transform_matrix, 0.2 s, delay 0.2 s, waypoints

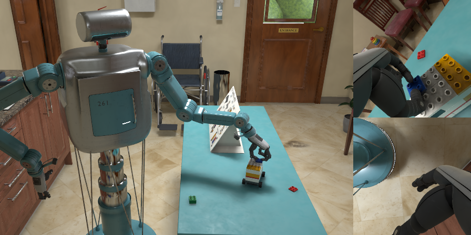R -4 -303 766, -73 41 -55, 45 -33 -83, 96, tips 15 -12 123, 21 106 124, 4 106 125. L 364 640 826, 1 1 -100, -76 -65 -1, 8, tips 18 -30 107, 18 -62 108, 7 -45 63. Base. Camera 1496 -394 1707, -82 42 -40, 46 89 0
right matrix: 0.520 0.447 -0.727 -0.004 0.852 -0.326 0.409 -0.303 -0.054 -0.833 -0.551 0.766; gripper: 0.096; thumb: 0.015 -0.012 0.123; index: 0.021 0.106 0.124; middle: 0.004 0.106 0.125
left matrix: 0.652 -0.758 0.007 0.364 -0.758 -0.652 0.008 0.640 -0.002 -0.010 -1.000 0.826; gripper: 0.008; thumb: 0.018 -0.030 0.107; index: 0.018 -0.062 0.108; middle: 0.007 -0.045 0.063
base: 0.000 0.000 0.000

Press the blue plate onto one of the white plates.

right matrix: 0.521 0.445 -0.728 -0.003 0.851 -0.329 0.408 -0.303 -0.058 -0.833 -0.550 0.766
left matrix: 0.646 -0.764 0.001 0.363 -0.764 -0.646 0.005 0.640 -0.003 -0.004 -1.000 0.809; gripper: 0.000; thumb: 0.019 -0.040 0.103; index: 0.020 -0.052 0.104; middle: 0.007 -0.044 0.063
base: 0.000 -0.001 0.000
